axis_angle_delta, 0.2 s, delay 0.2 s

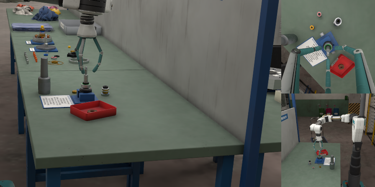R 459 -7 144, 0 0 -100, 41 -91 0, 54, tips 0 -34 200, 29 17 200, -29 17 199. Base. Camera -57 -1966 610, 36 89 -27, 93 -36 5

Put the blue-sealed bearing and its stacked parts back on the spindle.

position: 6.3 3.9 3.9; rotation: -0.49 0.87 -0.06 0.2; gripper: 5.5; thumb: 0.0 0.0 0.0; index: 0.0 0.0 0.0; middle: 0.1 0.0 0.0
base: 0.0 0.0 0.0
